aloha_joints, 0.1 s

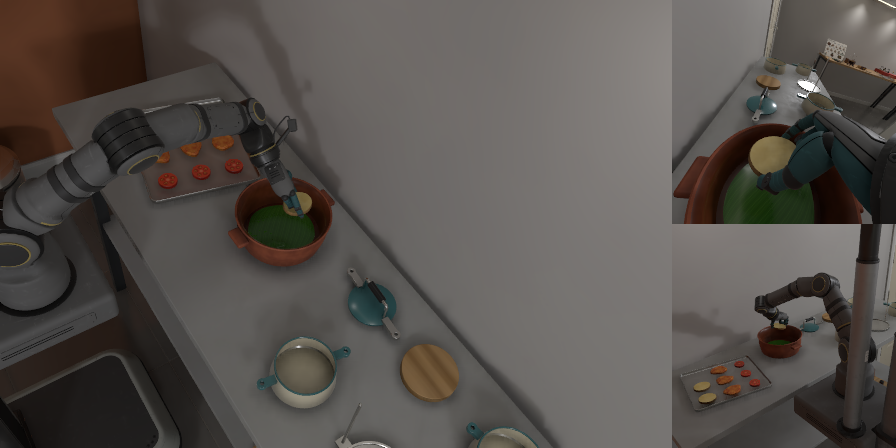R joints 20 47 36 82 105 -77 -21, 589 -92 119, 43 -16 -89, -34 -94 0, 38, tips 13 4 105, 13 73 106, 5 37 53. Torso joints 575. Base. Camera 51 -738 1082, 46 44 -77, 80 -58 15
[0.348, 0.816, 0.634, 1.430, 1.839, -1.342, -0.372, 0.47, 0.013, 0.004, 0.105, 0.013, 0.073, 0.106, 0.005, 0.037, 0.053, 0.575, 0.000, 0.000, 0.000]

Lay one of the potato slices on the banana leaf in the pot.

[0.338, 0.868, 0.609, 1.403, 1.827, -1.339, -0.337, 0.29, 0.014, 0.015, 0.105, 0.014, 0.063, 0.106, 0.005, 0.037, 0.054, 0.575, 0.000, 0.000, 0.000]
